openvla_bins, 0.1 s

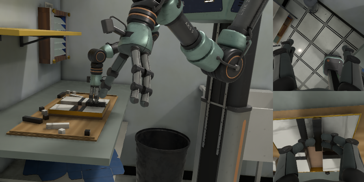R -207 58 1260, -6 97 22, -5 22 -97, 14, tips 0 -17 130, 12 14 131, -12 14 132. L -34 6 506, -28 95 -11, -55 -6 83, 126, tips 0 75 145, 12 -74 147, -12 -74 147. Base. Camera 410, 6 -97 -22

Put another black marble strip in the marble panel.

128 132 129 128 128 128 0 128 128 128 128 128 128 128 128 128 128 128 128 128 128 128 255 128 128 128 128 128 128 128 128 128 128 128 128
